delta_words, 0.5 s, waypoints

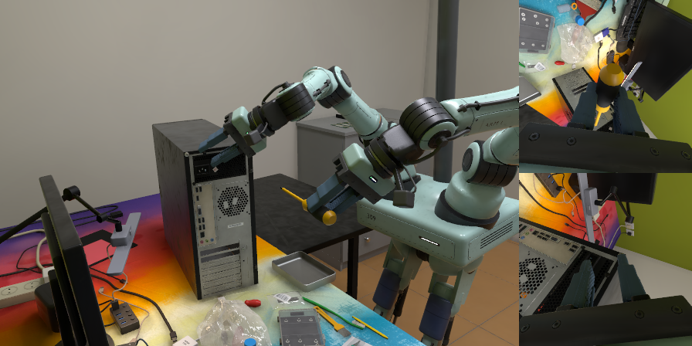R -120 231 920, -85 50 18, -53 -82 -22, 34. L 96 281 695, -72 67 19, -69 -66 -30, 26. Camera 618, -1 29 96, 100 4 0

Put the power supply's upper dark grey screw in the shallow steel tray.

R left 1 down 1 away 1 tipaway 0 L away 1 close 26
